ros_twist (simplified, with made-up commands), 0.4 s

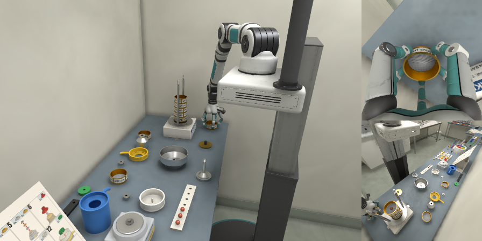R 356 -478 31, 0 0 -100, 99 15 0, 75, tips 0 -45 147, 43 -14 147, 27 37 147, -27 37 147, -43 -14 147. Base. Camera -40 1046 749, 34 -85 -41, -92 -38 1

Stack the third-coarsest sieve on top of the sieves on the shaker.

twist: {linear: {x: 0.002, y: 0.000, z: 0.014}, angular: {x: 0.00, y: 0.00, z: 0.00}}
gripper: {position: 0.059}
thumb: {thumb_x: 0.000, thumb_y: 0.006, thumb_z: -0.001}
index: {index_x: -0.008, index_y: 0.004, index_z: -0.003}
middle: {middle_x: -0.007, middle_y: -0.007, middle_z: -0.003}
ring: {ring_x: 0.005, ring_y: -0.008, ring_z: -0.004}
little: {little_x: 0.009, little_y: 0.003, little_z: -0.004}
cmd_vel: {linear: {x: 0.000, y: 0.000}, angular: {z: 0.000}}
